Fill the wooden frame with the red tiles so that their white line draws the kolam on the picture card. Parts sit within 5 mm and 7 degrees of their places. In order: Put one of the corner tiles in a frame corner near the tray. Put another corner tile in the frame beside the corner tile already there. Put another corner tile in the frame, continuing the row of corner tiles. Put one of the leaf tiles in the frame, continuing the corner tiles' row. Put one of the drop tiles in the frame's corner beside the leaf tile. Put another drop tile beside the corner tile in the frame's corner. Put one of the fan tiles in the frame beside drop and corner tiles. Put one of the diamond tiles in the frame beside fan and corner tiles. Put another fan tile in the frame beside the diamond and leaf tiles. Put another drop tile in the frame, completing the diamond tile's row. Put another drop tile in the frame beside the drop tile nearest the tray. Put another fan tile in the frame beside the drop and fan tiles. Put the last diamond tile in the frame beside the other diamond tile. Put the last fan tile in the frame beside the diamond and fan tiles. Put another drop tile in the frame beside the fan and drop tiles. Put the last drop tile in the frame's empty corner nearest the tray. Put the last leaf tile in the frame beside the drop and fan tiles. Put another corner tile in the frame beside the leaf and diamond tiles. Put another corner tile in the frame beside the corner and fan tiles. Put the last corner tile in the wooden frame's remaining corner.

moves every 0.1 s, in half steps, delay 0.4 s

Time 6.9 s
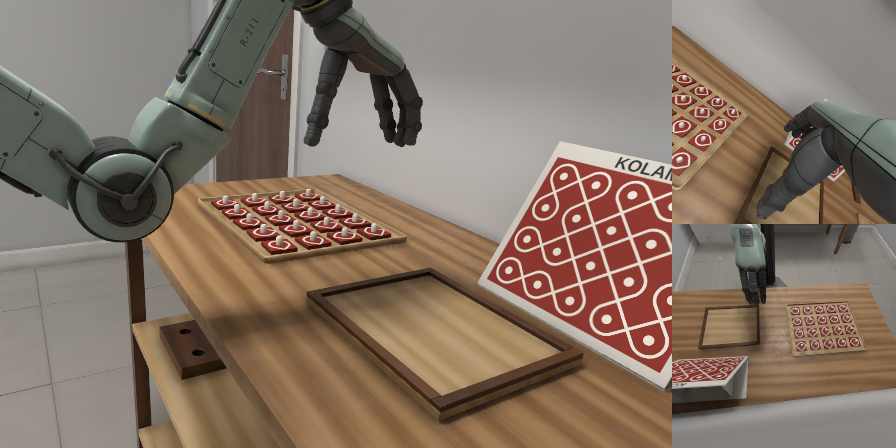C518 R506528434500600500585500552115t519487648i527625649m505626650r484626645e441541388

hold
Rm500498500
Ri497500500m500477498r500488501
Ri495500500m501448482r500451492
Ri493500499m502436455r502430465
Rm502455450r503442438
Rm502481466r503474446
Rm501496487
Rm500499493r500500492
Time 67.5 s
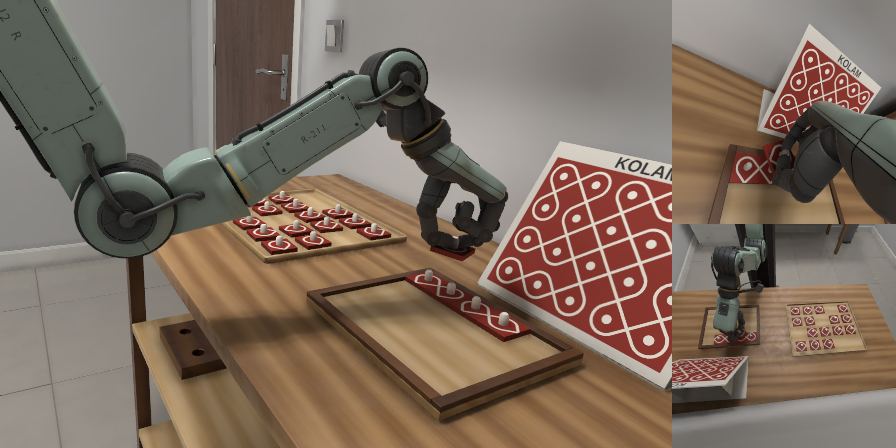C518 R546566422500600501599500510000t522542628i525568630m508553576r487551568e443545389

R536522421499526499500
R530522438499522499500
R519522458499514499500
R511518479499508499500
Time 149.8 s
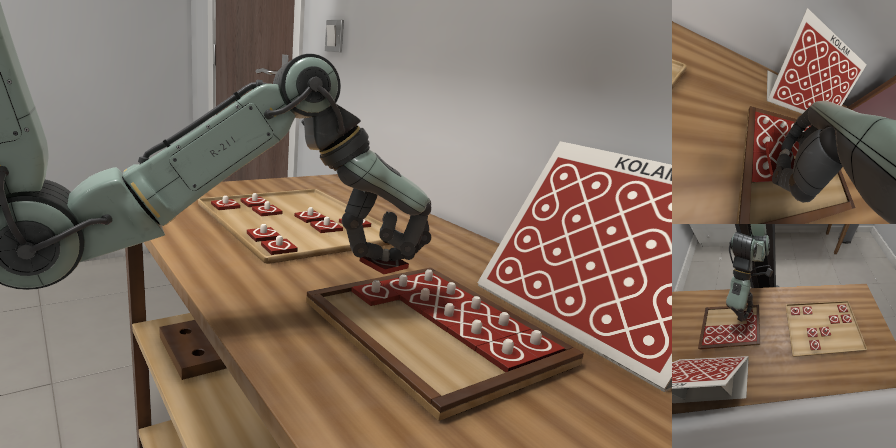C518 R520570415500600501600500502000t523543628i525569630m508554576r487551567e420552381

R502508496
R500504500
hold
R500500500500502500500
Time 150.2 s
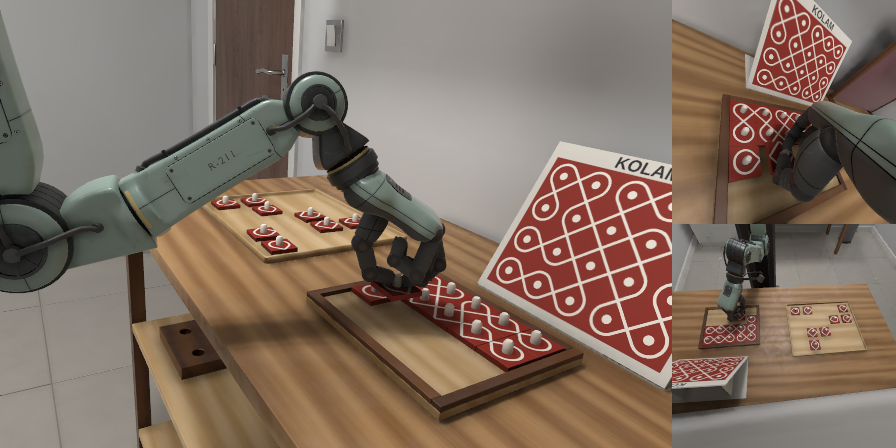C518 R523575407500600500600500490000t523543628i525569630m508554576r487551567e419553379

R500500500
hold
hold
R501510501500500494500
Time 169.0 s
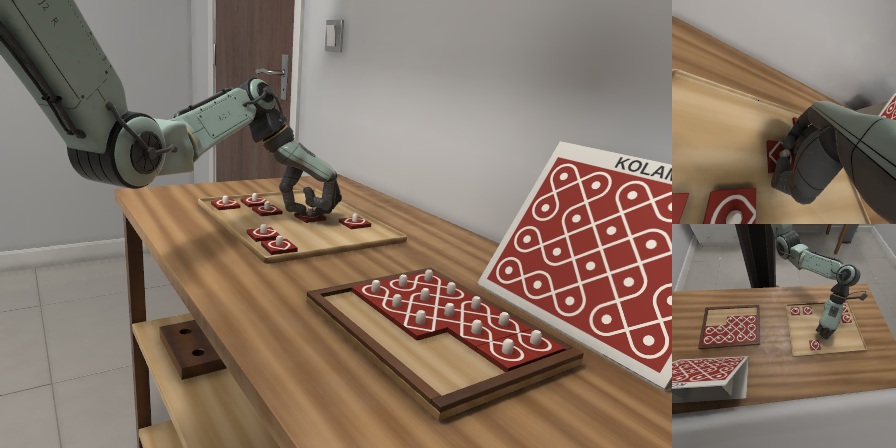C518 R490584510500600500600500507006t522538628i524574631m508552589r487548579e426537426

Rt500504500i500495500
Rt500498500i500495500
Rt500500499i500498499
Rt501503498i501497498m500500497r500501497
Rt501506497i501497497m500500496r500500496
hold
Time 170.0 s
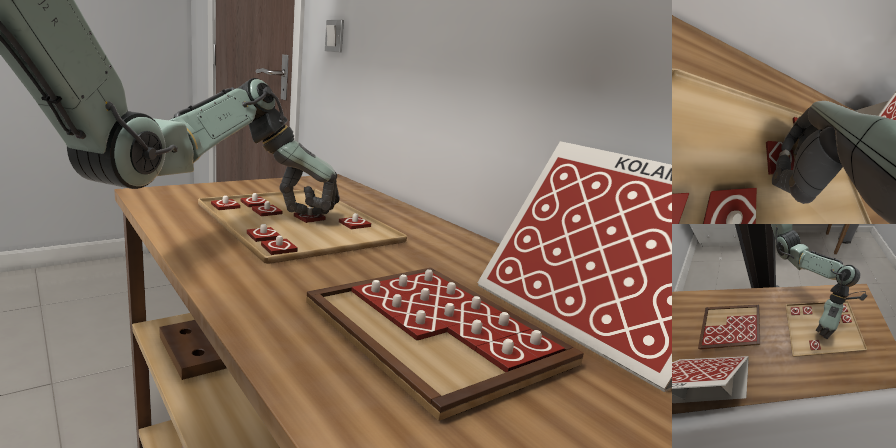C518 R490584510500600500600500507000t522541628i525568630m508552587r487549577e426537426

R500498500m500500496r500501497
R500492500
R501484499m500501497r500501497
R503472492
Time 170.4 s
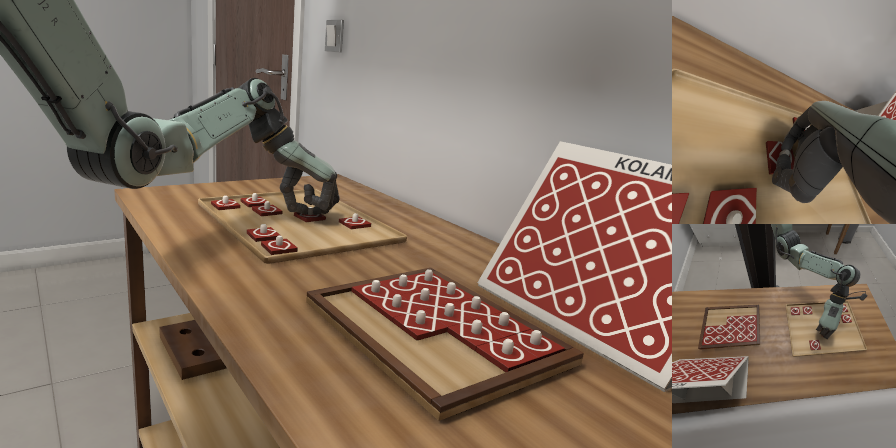C518 R490584510500600500600500507000t522542628i525568630m508552582r487548573e426537426

R506464483
R513458464500502500500m500501499r500502499
R519456444500504500500
R529462425499506501500
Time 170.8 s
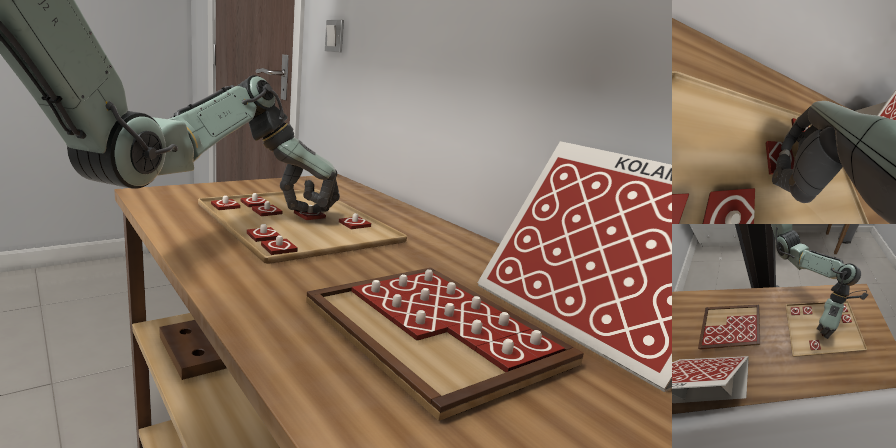C518 R490582510500600500600500506000t522542628i525568630m508553577r487550570e426537426

R534468412
R535476405499504501500
R536482402500504500500
R536490403
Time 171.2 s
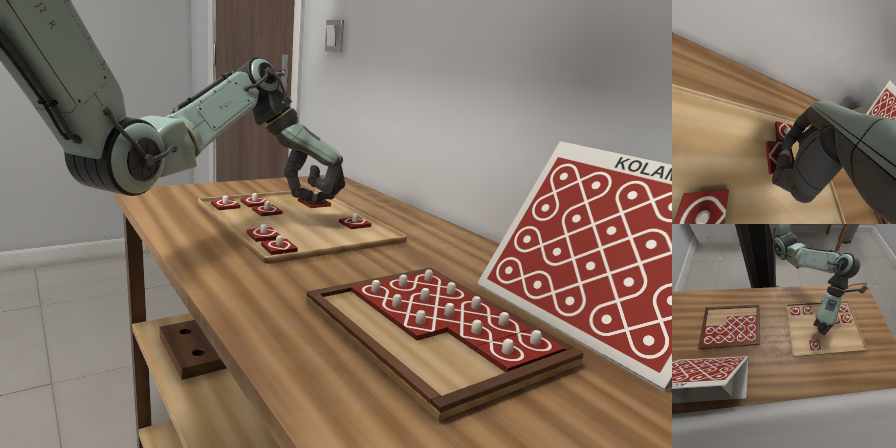C518 R493573503501600500600499505000t522542628i525568630m508554576r487552568e427539422

R537494401497502500500
R537496401
R536498403500502500500
R536502403500502500500
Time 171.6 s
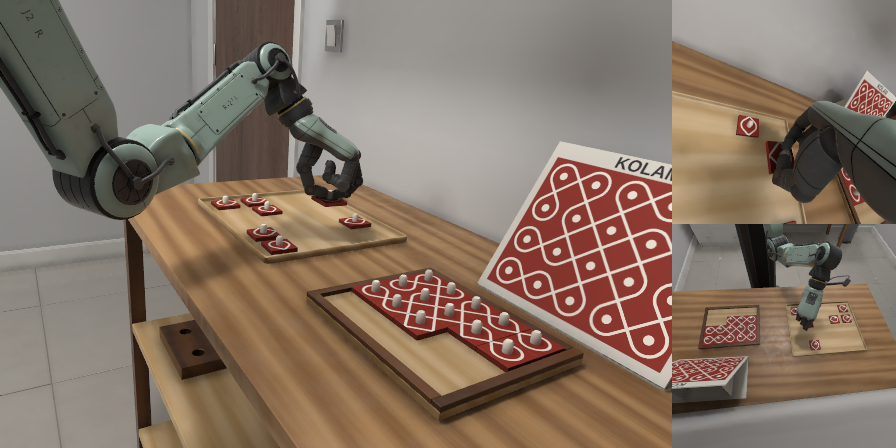C518 R500567483500600501600500502000t522542628i525568630m508554576r487552568e427544411

R536502403
R536504403
R536504403
R536506403
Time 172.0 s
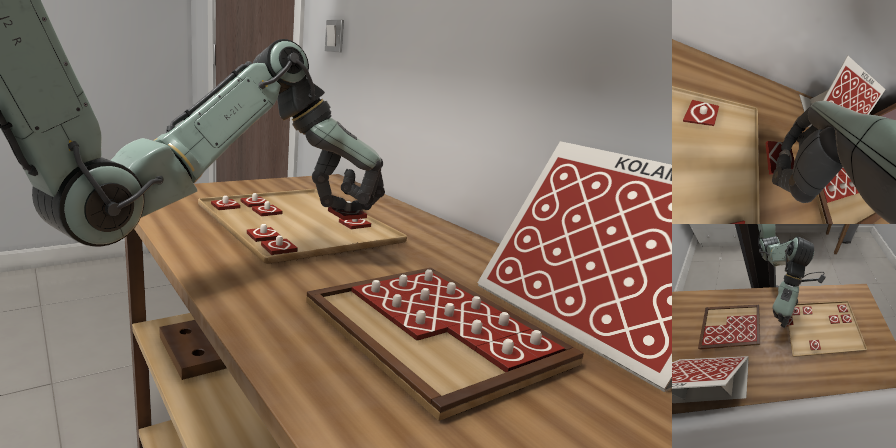C518 R508566461500600501600500501000t522542628i525568630m508554576r487552568e427548399

R536504403
R534506401
R536506403499502499500
R536508403
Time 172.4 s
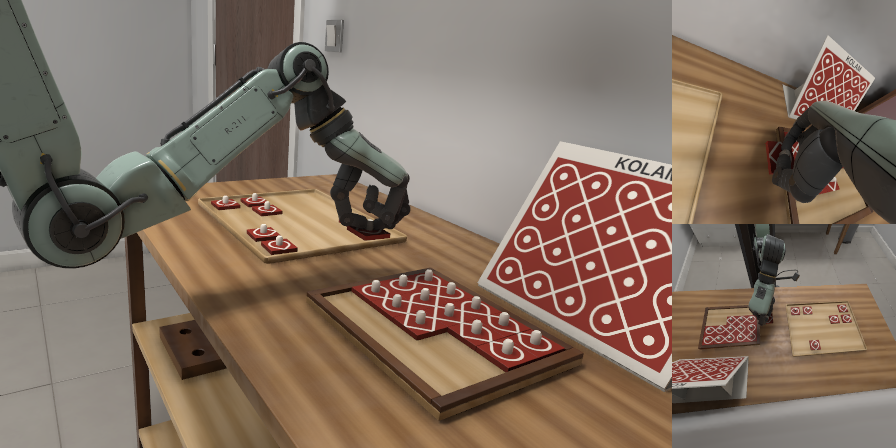C518 R516567439500600501600500501000t522542628i525568630m508554576r487552568e425551390

R537508404
R538508403497502500500
R535510405499504499500
R529516419499504499500
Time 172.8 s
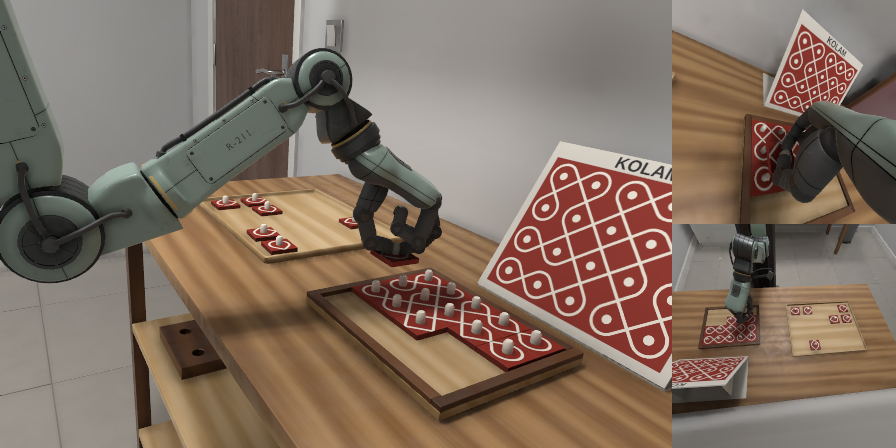C518 R524568417500600501600500500000t522542628i525568630m508554576r487552568e424552383

R524520437
R516520461499502499500
R508518479
R502514493
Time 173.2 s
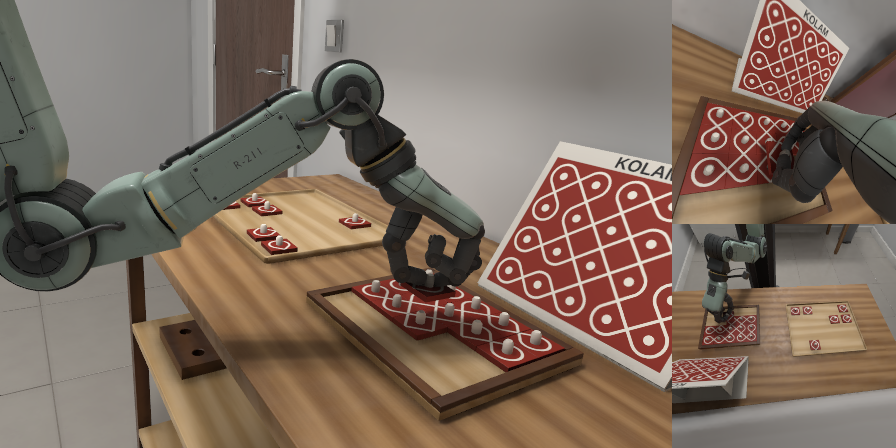C518 R532570396500600501600500499000t522542628i525568630m508554576r487552568e427551378

R501508499
hold
hold
hold
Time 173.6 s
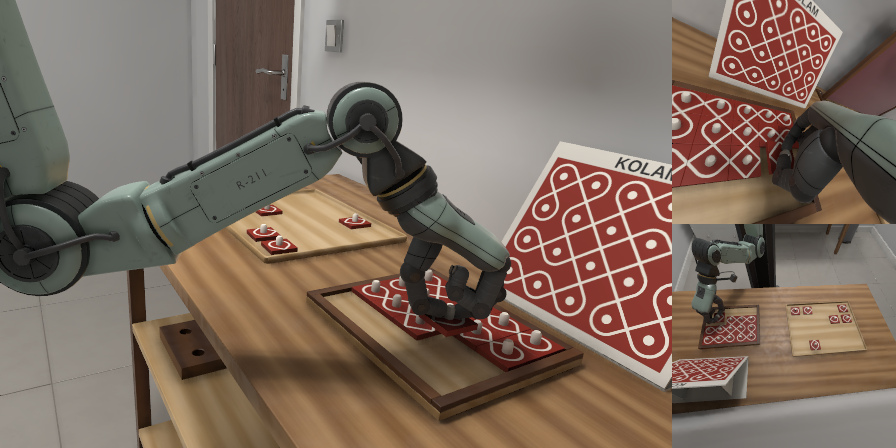C518 R536575386500600500600500498000t522542628i525568630m508554576r487552568e427551376

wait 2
R499510499499502493500
R497520500498502489500
R497524500
R499522499499500496500
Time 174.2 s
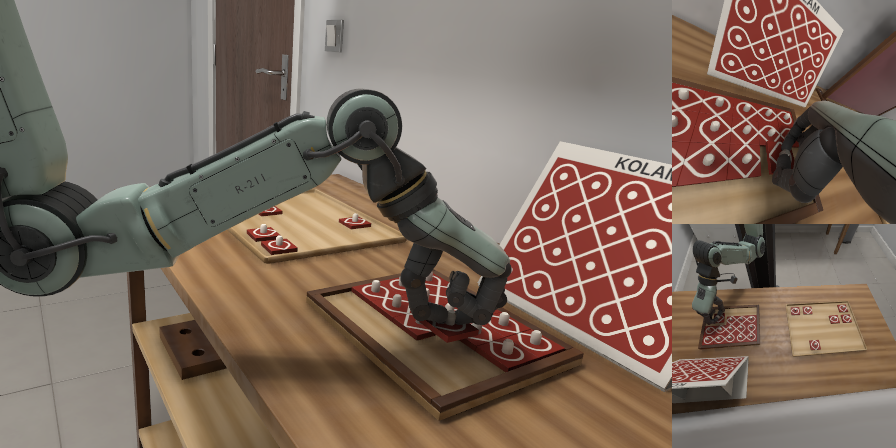C518 R536576386500600500600500498000t522542628i525568630m508554576r487552568e427551376

R500516500
R500510503
R501506504
R501504507t501504499
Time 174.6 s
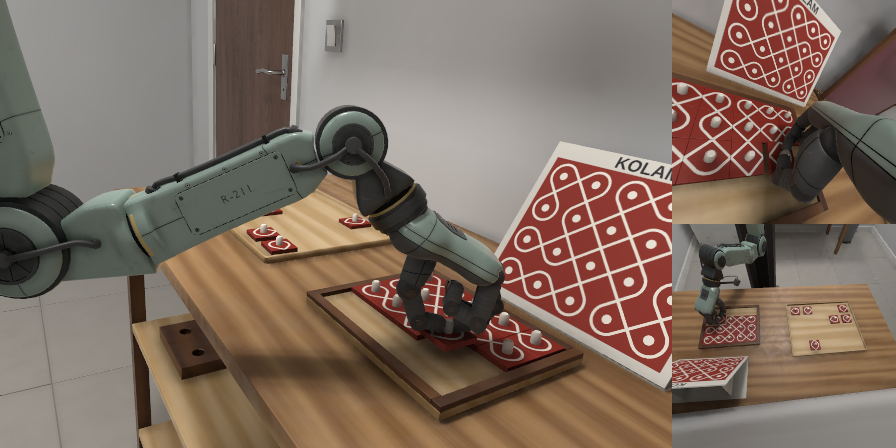C518 R536579386505600499600495497000t522542628i525568630m508554576r487552568e422552376

hold
hold
R500500500
hold
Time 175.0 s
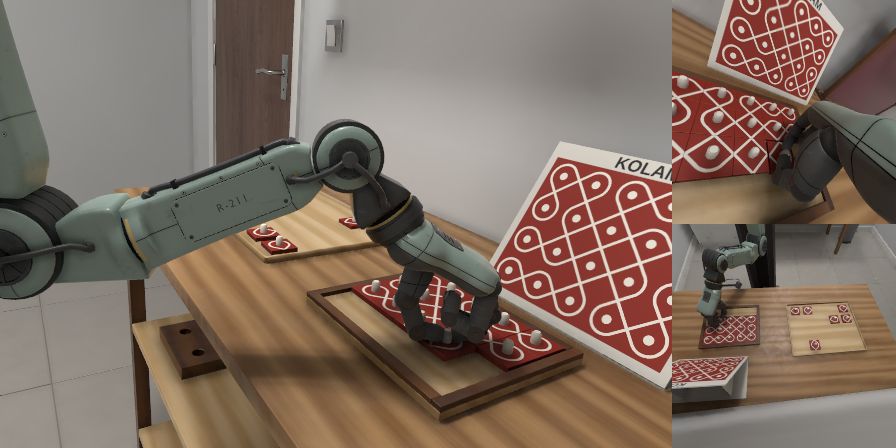C518 R536582386506600499600494497000t522542628i525568630m508554576r487552568e421553376

hold
Rt501502499i500497498
Rt500499500i500499500
Ri500501500
hold
Rt500499500i500501500
Ri500501500
Rt500497500i500503500
Ri500504500
Rm500499503r500499502
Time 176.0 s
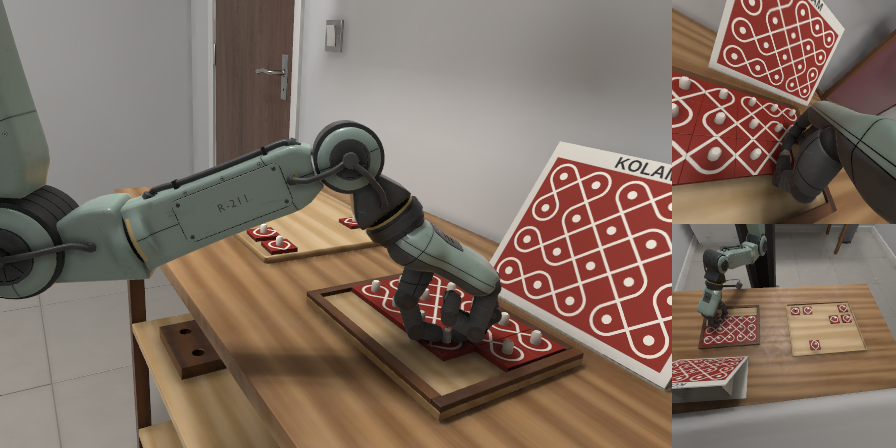C518 R537582387506600499600493497003t522540628i525570631m508554576r487552568e421553376

Rt500500501i499502500m500498508r500497507
R500496500
R500488500
R500478503501500501500t500501500m500500503r500500502
R497468508501498501500m500500504r500500503
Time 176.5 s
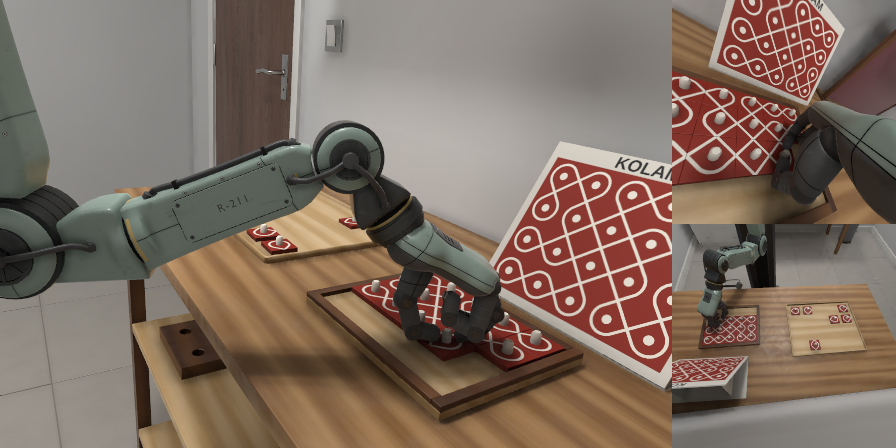C518 R537582387506600499600493497007t522538628i525574631m508553577r487551569e421553376

R488464525500492503500m500500504r500499504
R474466548498484504500m500500503
R463476569500478506500m500500502r500500502
R455484584500472506500
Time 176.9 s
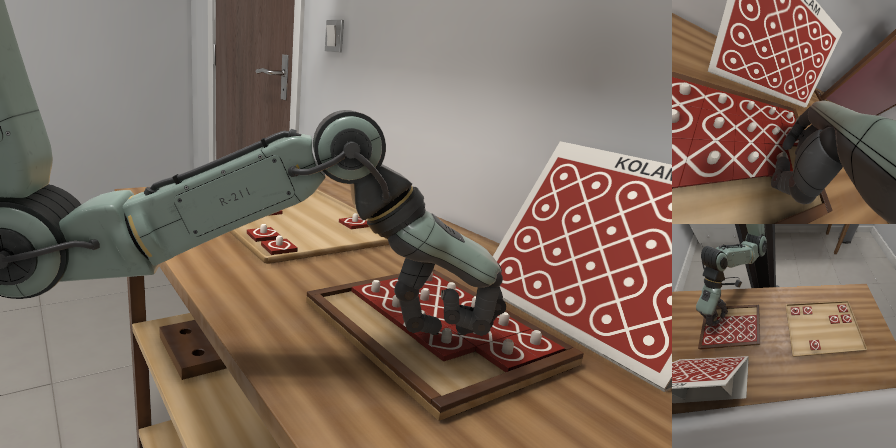C518 R536579387506600499600494497006t522539629i524574631m508552585r487549575e422552376

R452490593501470504500m500501501r500500501
R452494593501470504500
R450498594501470504500
R450500594501470504500
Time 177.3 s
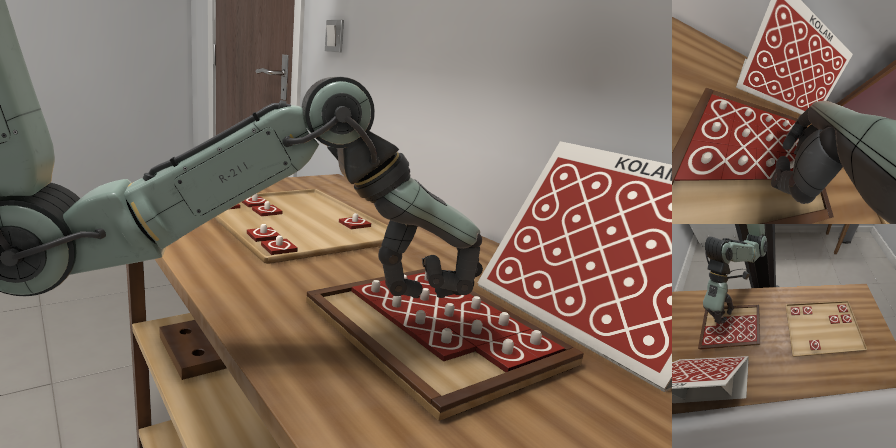C518 R530572399504600499599497510005t522539629i524574631m508552588r487549579e422552377

R450500594501470504500
R450500594501472501500
R450502594501472501500
R449502595501470501500
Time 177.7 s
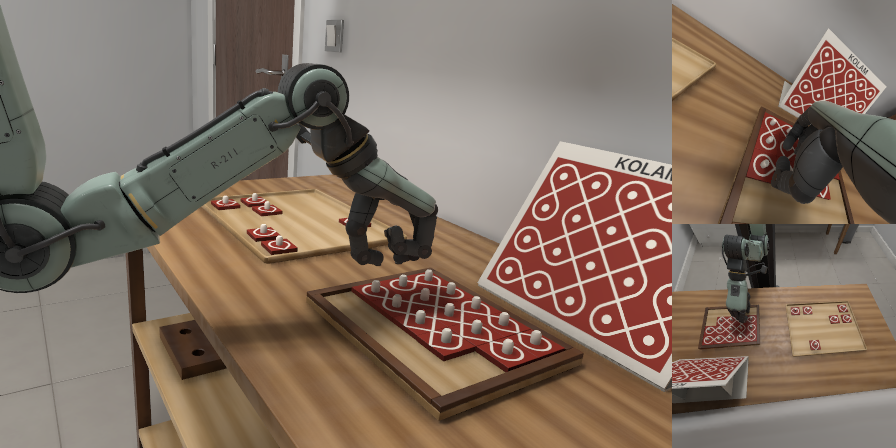C518 R519571420501600500595499532006t522539629i524574631m508553589r487548579e419553380

R449500595501470501500
R450500594501472501500
R452500593501472501500
R450500594503470500500
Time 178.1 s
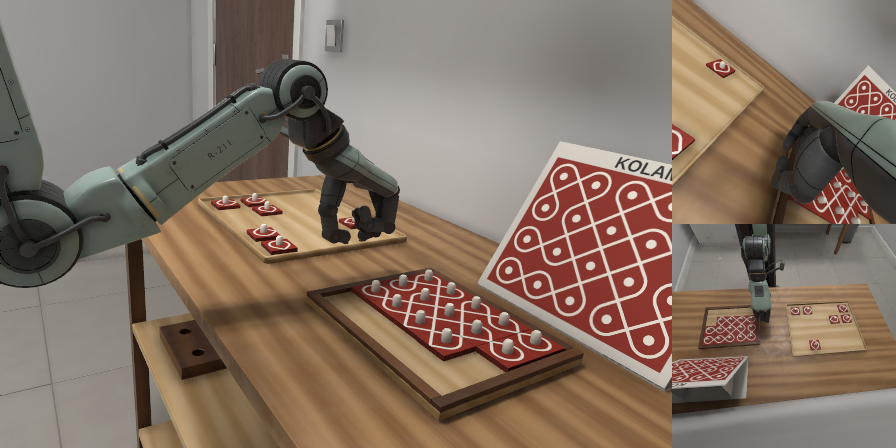C518 R508571440501600499585500552006t522539629i524574631m508553589r487548579e418553382

R450500594503470500500
R452498596501472501500
R452500596501472501500
R450500594501470501500
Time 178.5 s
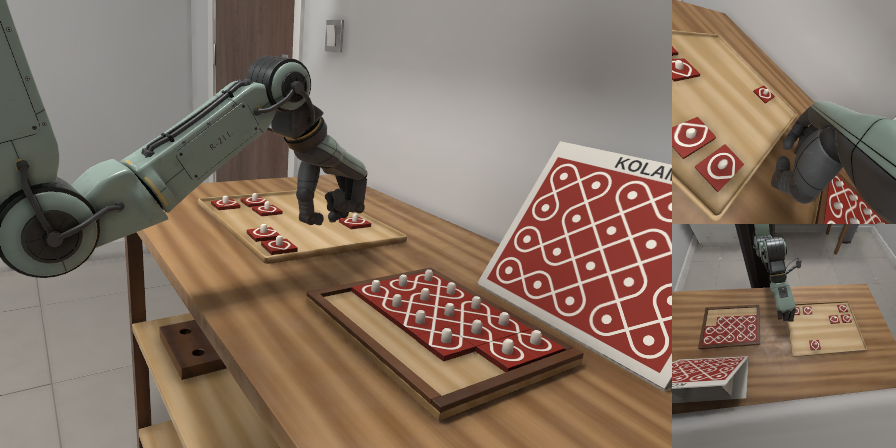C518 R497571461500600499572501569006t522539629i524574631m508553589r487548579e420552387

R450500594501470501500
R450502594503470500500
R450506594503472500500
R450510594501472501500
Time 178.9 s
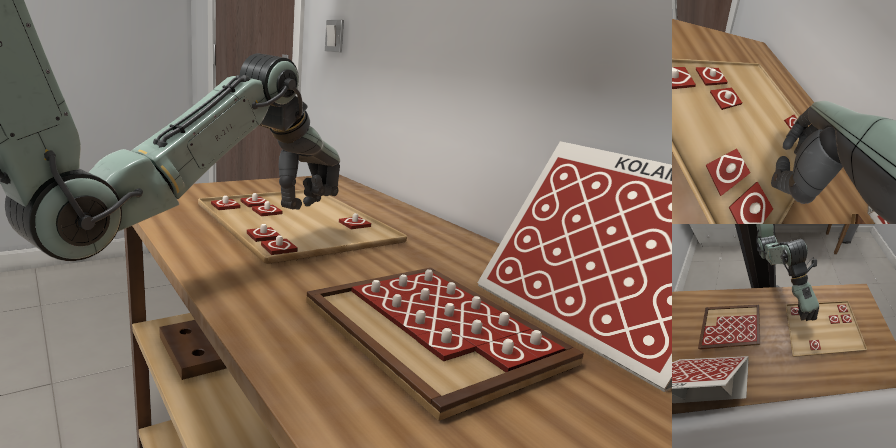C518 R486571482500600499555501583006t522539629i524574631m508553589r487548579e422550395

R455514587501472501500
R463520572504476502500
R475522550503484500500
R486522526503492500500
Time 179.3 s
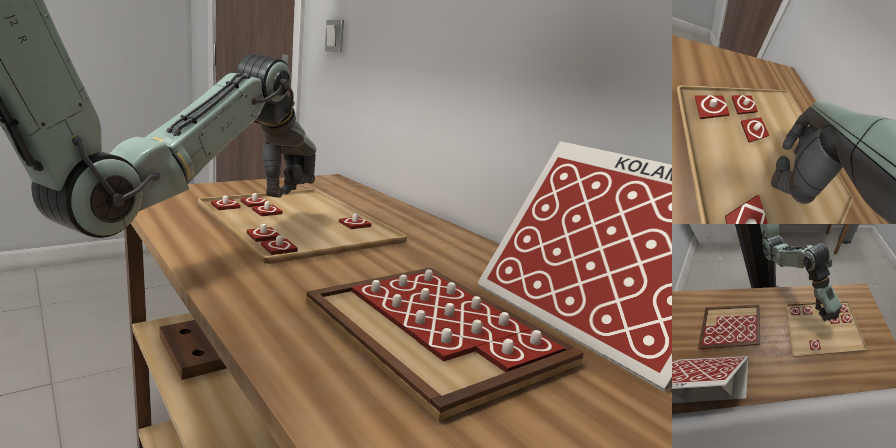C518 R475572502501600499535501594006t522539629i524574631m508553589r487548579e425547405

R494518514503496500500
R498512504
R500506500
hold
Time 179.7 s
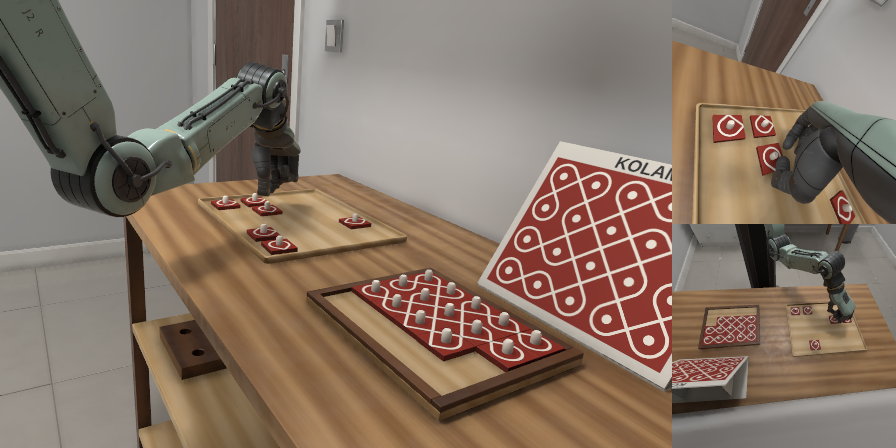C518 R468576516500600499520501598006t522539629i524574631m508553589r487548579e426543414

R500500500
hold
hold
hold
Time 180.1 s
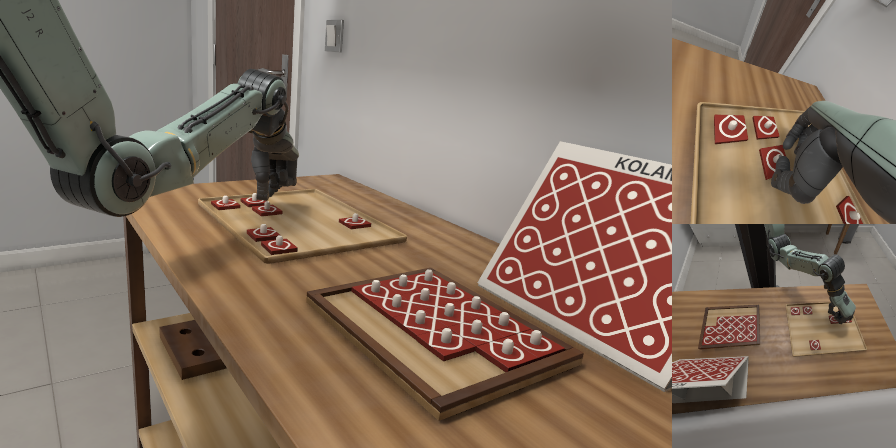C518 R467578517500600500519500598006t522539629i524574631m508553589r487548579e426543414

R500508500
R500518500
R500522500
R500520500
R501516499
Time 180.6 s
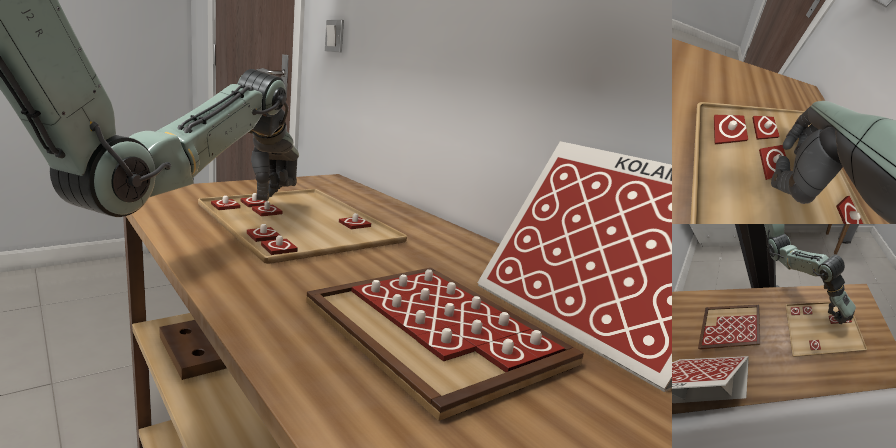C518 R467578517500600500519500598006t522539629i524574631m508553589r487548579e426543414

R501510499
R500504500
hold
Rt500501500i500498500
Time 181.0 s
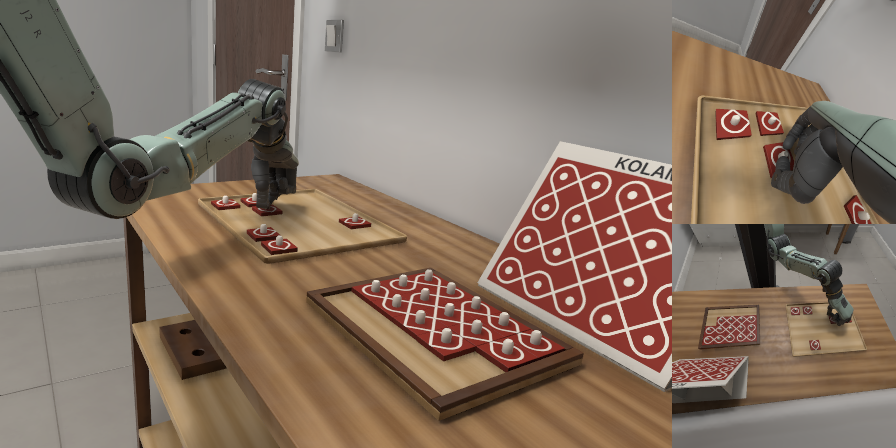C518 R467583517500600500519500598006t522539629i524574631m508553589r487548579e426544413

Rt500504500i500495500
hold
Rt500501500i501495500
Rt500499500i500499500
Rt500501499i500498499
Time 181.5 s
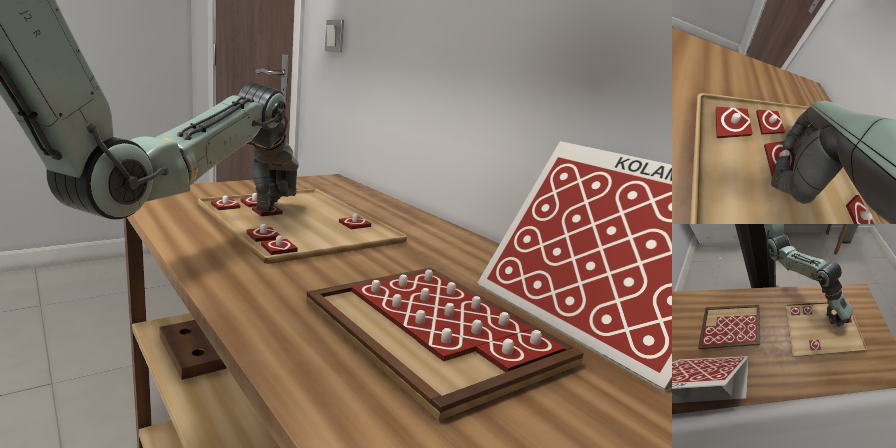C518 R467584517500600500519500598005t522539629i524573631m508553589r487548579e426544413

Rt501504498i501497498m500500496r500500497
Rt501506497i501495497r500500496
Rm500500496
Ri501495498m500500496r500500497
Rm500500496r500500497
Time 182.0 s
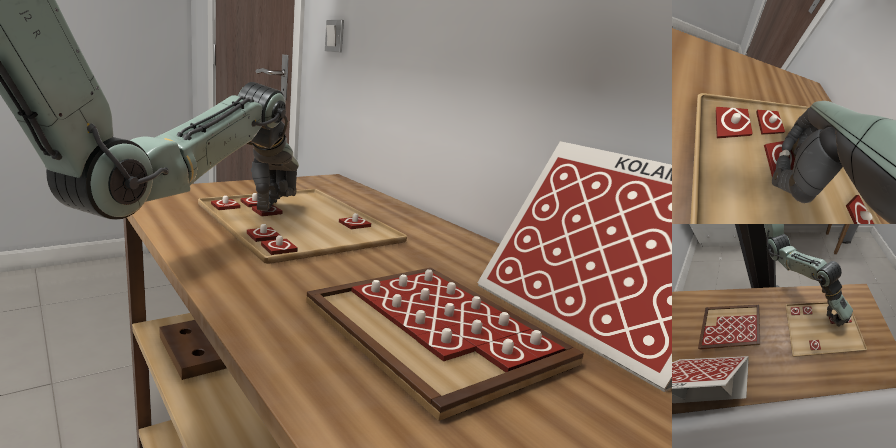C518 R467584517500600500519500598001t522541629i524569631m508553589r487548579e426544413

Rm500500496r500500497
Rm500500496r500501497
Rr500501497
R500492500m500500497r500501497
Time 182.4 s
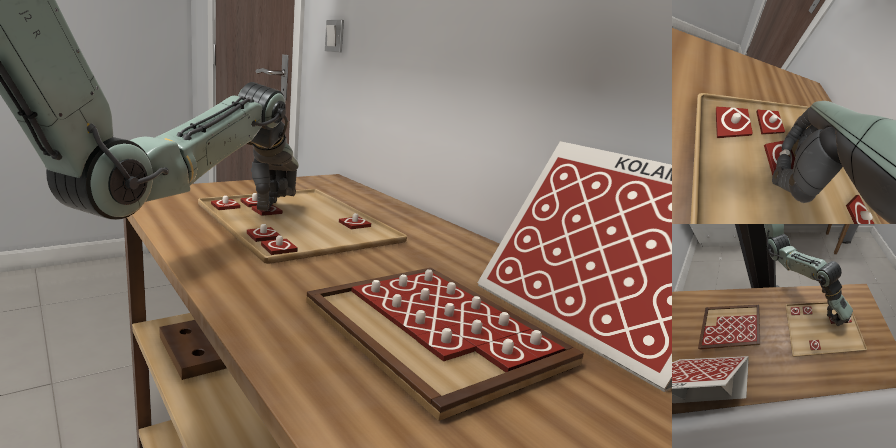C518 R467584517500600500519500598000t522542628i525569630m508553583r487548575e425544413

R501482499
R505472493500502500500m500501498r500501498
R508464485500506500500
R517456465500512500500
